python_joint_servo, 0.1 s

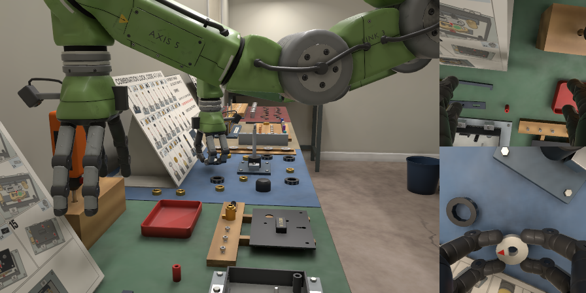R joints -16 -1 56 46 136 125 3, 526 -72 19, 0 0 -100, -86 51 0, 17, tips 18 -17 130, 18 16 130, -18 16 130, -18 -17 130. L joints 42 -36 93 58 115 154 -164, 344 436 137, 0 0 -100, 54 -84 0, 126, tips 18 74 147, 18 -74 147, -18 -74 147, -18 74 147. Torso joints 754. Base. Camera -80 744 306, 56 -80 -23, -82 -58 -1
right.servo_j([-0.274, -0.019, 0.969, 0.798, 2.379, 2.173, 0.047])
right.gripper.move(0.017)
right.move_thumb(0.018, -0.017, 0.130)
right.move_index(0.018, 0.016, 0.130)
right.move_middle(-0.018, 0.016, 0.130)
right.move_ring(-0.018, -0.017, 0.130)
left.servo_j([0.735, -0.628, 1.629, 1.007, 2.005, 2.686, -2.868])
left.gripper.move(0.126)
left.move_thumb(0.018, 0.074, 0.147)
left.move_index(0.018, -0.074, 0.147)
left.move_middle(-0.018, -0.074, 0.147)
left.move_ring(-0.018, 0.074, 0.147)
torso.move(0.754)
base.move(0.000, 0.000, 0.000)

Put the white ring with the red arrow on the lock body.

right.servo_j([-0.269, -0.058, 1.041, 0.840, 2.300, 2.299, 0.188])
right.gripper.move(0.003)
right.move_thumb(0.018, -0.016, 0.129)
right.move_index(0.018, 0.013, 0.129)
right.move_middle(-0.018, 0.012, 0.128)
right.move_ring(-0.018, -0.013, 0.128)
left.servo_j([0.735, -0.629, 1.628, 1.008, 2.006, 2.685, -2.868])
